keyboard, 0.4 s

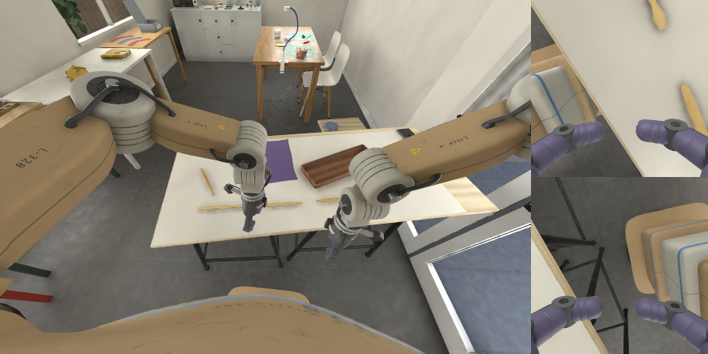R 187 539 180, 0 100 0, -34 0 -94, 25, tips 0 -21 130, 0 21 131. L -32 537 261, 0 100 0, 35 0 94, 25, tips 0 22 130, 0 -20 131. Base. Camera 601, 0 78 63, 100 0 0

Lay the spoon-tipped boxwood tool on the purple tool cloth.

R> w1 L> f1 w1 B 54 1 11.2
